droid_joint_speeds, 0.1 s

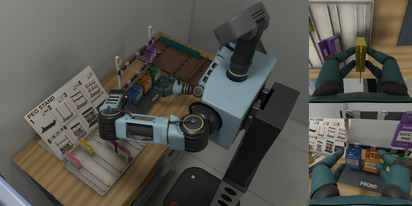R joints 48 52 -114 107 115 68 37, 467 -163 957, 96 27 -10, 27 -96 6, 76, tips 19 -46 131, 19 46 131, -19 46 131, -19 -46 131. L joints 83 26 -118 80 -92 58 -34, 496 136 897, 1 0 -100, -2 -100 0, 17, tips 19 17 130, 19 -16 131, -19 -17 131, -19 17 131. Torso joints 836. Base. Camera -84 669 2015, 36 -52 -77, -82 -58 0

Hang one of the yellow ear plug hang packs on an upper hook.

[0.10, -0.39, -0.19, -0.24, -0.26, -0.62, 0.14, 0.32, 0.000, 0.000, 0.000, 0.000, 0.000, 0.000, 0.000, 0.000, 0.000, 0.000, 0.000, 0.000, 0.42, 0.07, 0.14, 0.43, 0.16, 0.38, -0.20, 0.98, 0.000, 0.000, 0.000, 0.000, 0.000, 0.000, 0.000, 0.000, 0.000, 0.000, 0.000, 0.000, -0.002, 0.000, 0.000, 0.00]
